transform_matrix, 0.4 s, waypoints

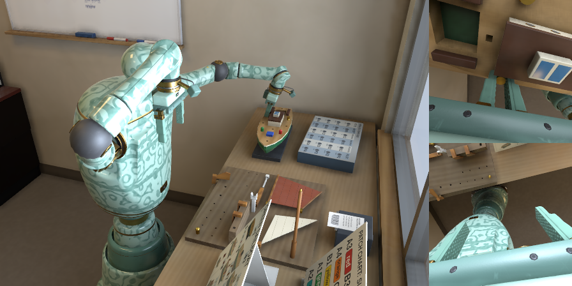R 303 -199 1279, 0 0 -100, 0 -100 0, 110. L 414 636 959, -24 0 -97, 1 -100 0, 14. Base. Camera 745 -1089 1800, -29 82 -50, 94 33 -1
right matrix: 1.000 0.000 -0.001 0.303 0.000 -1.000 -0.001 -0.199 -0.001 0.001 -1.000 1.279; gripper: 0.110
left matrix: 0.972 0.010 -0.236 0.414 0.010 -1.000 -0.004 0.636 -0.236 0.002 -0.972 0.959; gripper: 0.014
base: 0.000 0.000 0.000

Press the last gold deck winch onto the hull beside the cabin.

right matrix: 1.000 0.000 -0.001 0.303 0.000 -1.000 -0.001 -0.199 -0.001 0.001 -1.000 1.278
left matrix: 0.972 0.011 -0.236 0.414 0.010 -1.000 -0.006 0.635 -0.236 0.004 -0.972 0.955; gripper: 0.000
